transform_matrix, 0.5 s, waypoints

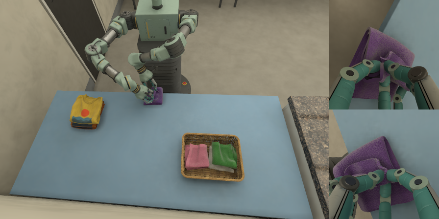R 520 -32 850, -13 45 -88, 53 -72 -45, 4, tips 0 -7 146, 8 6 147, -10 8 144. L 441 -19 851, 33 44 -83, 31 78 54, 4, tips 0 6 147, 8 -8 148, -11 -6 147. Base. Camera 1155 175 1835, -49 -10 -87, -7 99 -7
right matrix: 0.839 0.527 -0.134 0.520 0.525 -0.720 0.453 -0.032 0.142 -0.451 -0.881 0.850; gripper: 0.004; thumb: 0.000 -0.007 0.146; index: 0.008 0.006 0.147; middle: -0.010 0.008 0.144
left matrix: -0.892 0.308 0.330 0.441 0.435 0.784 0.443 -0.019 -0.123 0.538 -0.834 0.851; gripper: 0.004; thumb: 0.000 0.006 0.147; index: 0.008 -0.008 0.148; middle: -0.011 -0.006 0.147
base: 0.000 0.000 0.000

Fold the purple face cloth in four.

right matrix: 0.840 0.524 -0.137 0.520 0.523 -0.719 0.458 -0.039 0.141 -0.456 -0.879 0.842; gripper: 0.041; thumb: 0.000 0.024 0.123; index: -0.029 -0.017 0.109; middle: 0.023 -0.014 0.114
left matrix: -0.889 0.316 0.333 0.440 0.443 0.781 0.440 -0.028 -0.121 0.538 -0.834 0.843; gripper: 0.045; thumb: 0.000 -0.026 0.122; index: -0.031 0.017 0.108; middle: 0.026 0.015 0.112
